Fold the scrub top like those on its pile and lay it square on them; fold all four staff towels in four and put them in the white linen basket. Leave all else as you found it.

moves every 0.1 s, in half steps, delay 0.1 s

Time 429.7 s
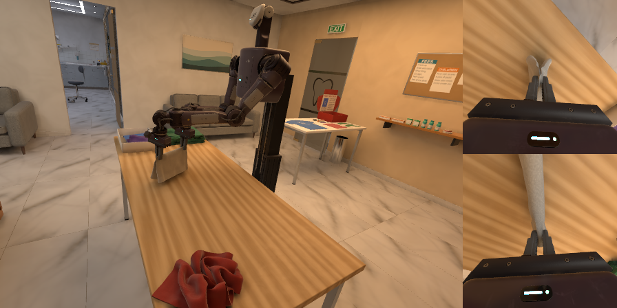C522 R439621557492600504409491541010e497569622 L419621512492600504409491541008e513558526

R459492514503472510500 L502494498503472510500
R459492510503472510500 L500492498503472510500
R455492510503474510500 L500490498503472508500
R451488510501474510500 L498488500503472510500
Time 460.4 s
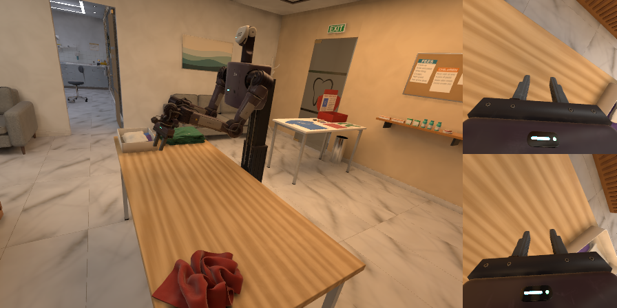C522 R414612569476597492403476503040e474585646 L419612520471595489420482557040e521582552

B491548520
B492541518
B493535515
B494528511
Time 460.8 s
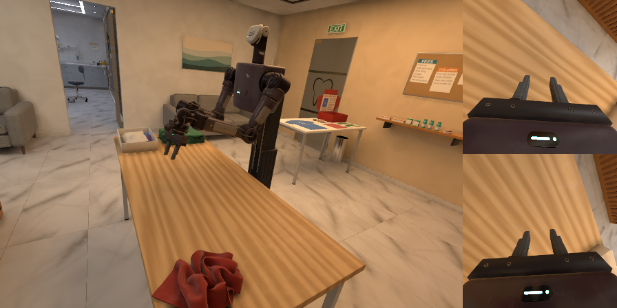C522 R431612547476597491403476497040e486585628 L439612497471595488416481552040e537582536

B496521508
B498513505
hold
B501504502
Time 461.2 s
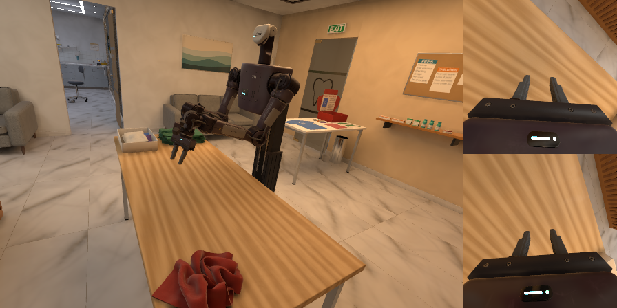C522 R438612538476597490403475495040e490585622 L447612489472595487415481550040e543582531

B502510504
B504519507
B506528510
B508535513
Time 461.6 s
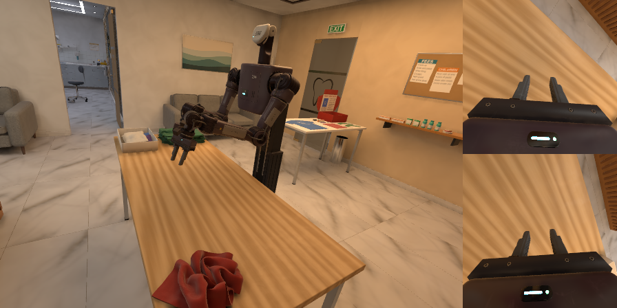C522 R439612535477597489403476494040e491585617 L448612486472595486415482549040e545582527

B510542515
B511547517
B512552519
B513555521
